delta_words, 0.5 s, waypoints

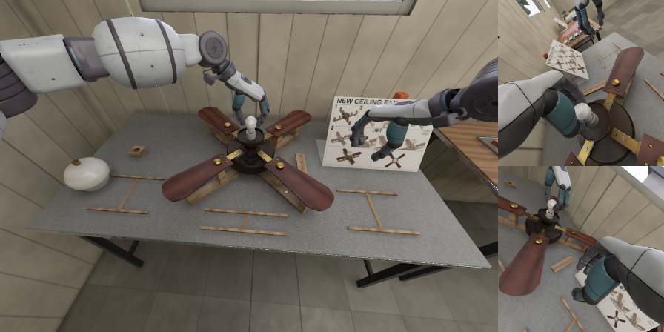R 340 346 379, 0 100 1, -38 -1 93, 43, tips 21 26 153, 34 90 154, 9 90 155. L 5 379 563, 0 100 1, -100 0 -7, 35, tips 22 -31 152, 34 -87 154, 9 -87 154. Base. Camera 621, 0 75 67, 100 0 0

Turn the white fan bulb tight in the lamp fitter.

R right 0 open 1t500499500i500500500m500500500 L right 2 down 1 away 1 cw 54 close 15t502473492i497515497m500514495 B500500500
